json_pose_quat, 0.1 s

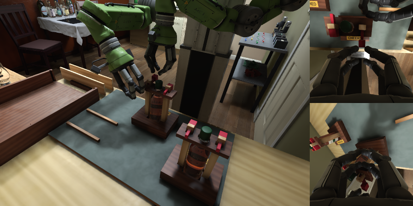R 475 -70 985, -1 58 -82, -35 -77 -54, 0, tips 18 -7 146, 18 6 146, -18 7 146, -18 -6 145. L 354 -54 1029, 10 1 -100, 1 -100 -1, 12, tips 18 14 146, 18 -14 147, -18 -13 146, -18 13 146. Base. Camera 853 196 1281, -72 -37 -59, -49 87 6
{"right": {"position": [0.475, -0.070, 0.985], "rotation": [0.297, -0.939, 0.167, 0.057], "gripper": 0.000, "thumb": [0.018, -0.007, 0.146], "index": [0.018, 0.006, 0.146], "middle": [-0.018, 0.007, 0.146], "ring": [-0.018, -0.006, 0.145]}, "left": {"position": [0.354, -0.054, 1.029], "rotation": [0.005, -0.999, -0.005, -0.049], "gripper": 0.012, "thumb": [0.018, 0.014, 0.146], "index": [0.018, -0.014, 0.147], "middle": [-0.018, -0.013, 0.146], "ring": [-0.018, 0.013, 0.146]}, "base": [0.000, 0.000, 0.000]}

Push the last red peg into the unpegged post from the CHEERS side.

{"right": {"position": [0.475, -0.070, 0.986], "rotation": [0.296, -0.939, 0.167, 0.057], "thumb": [0.018, -0.004, 0.145], "index": [0.018, 0.002, 0.145], "middle": [-0.018, 0.004, 0.144], "ring": [-0.018, -0.001, 0.144]}, "left": {"position": [0.341, -0.053, 1.028], "rotation": [0.001, -0.996, -0.004, -0.086], "gripper": 0.013, "thumb": [0.018, 0.015, 0.146], "middle": [-0.018, -0.014, 0.146], "ring": [-0.018, 0.014, 0.146]}}
